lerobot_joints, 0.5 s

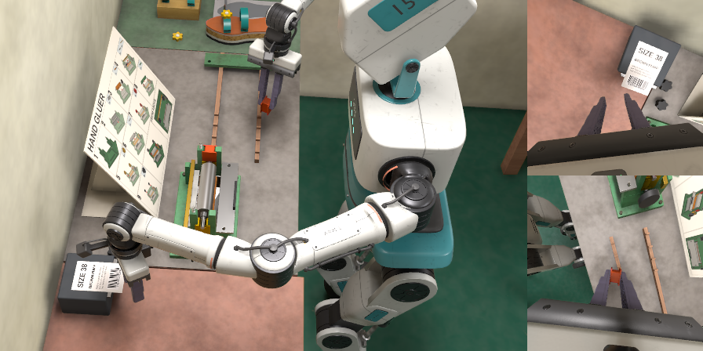R joints 104 80 -106 137 -88 77 -9, 324 -265 125, 7 15 -99, 90 -43 0, 22. L joints 88 30 -86 49 -93 91 46, 618 301 115, 0 0 -100, 46 -89 0, 43. Torso joints 359. Base. Camera 407 1136 1616, -4 -61 -79, -100 -1 5
{"right_j1.pos": 104.2, "right_j2.pos": 79.8, "right_j3.pos": -105.7, "right_j4.pos": 136.6, "right_j5.pos": -88.2, "right_j6.pos": 77.5, "right_j7.pos": -8.6, "right_grip.pos": 17, "left_j1.pos": 87.7, "left_j2.pos": 30.0, "left_j3.pos": -86.5, "left_j4.pos": 48.7, "left_j5.pos": -92.8, "left_j6.pos": 90.6, "left_j7.pos": 45.8, "left_grip.pos": 34, "t1.pos": 358.7, "forward.pos": 0.0, "left.pos": 0.0, "turn_left.pos": 0.0}

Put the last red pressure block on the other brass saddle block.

{"right_j1.pos": 109.9, "right_j2.pos": 49.9, "right_j3.pos": -102.2, "right_j4.pos": 124.8, "right_j5.pos": -82.7, "right_j6.pos": 76.9, "right_j7.pos": 29.7, "right_grip.pos": 0, "left_j1.pos": 87.8, "left_j2.pos": 30.0, "left_j3.pos": -86.4, "left_j4.pos": 48.6, "left_j5.pos": -92.7, "left_j6.pos": 90.7, "left_j7.pos": 45.8, "left_grip.pos": 34, "t1.pos": 357.2, "forward.pos": -0.1, "left.pos": 0.1, "turn_left.pos": 0.0}
